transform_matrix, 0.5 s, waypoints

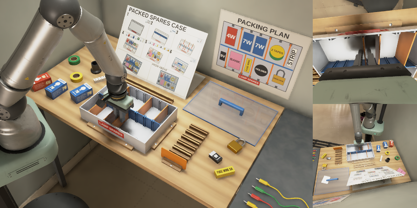R 398 -57 52, 0 0 -100, -36 93 0, 14. Base. Camera -4 -884 1016, 41 59 -70, 83 -56 1
matrix: -0.932 -0.362 0.000 0.398 -0.362 0.932 0.001 -0.057 -0.001 0.001 -1.000 0.052; gripper: 0.014
base: 0.000 0.000 0.000

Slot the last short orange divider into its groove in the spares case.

matrix: -0.912 -0.409 0.001 0.401 -0.409 0.912 0.000 -0.067 -0.001 0.000 -1.000 0.098
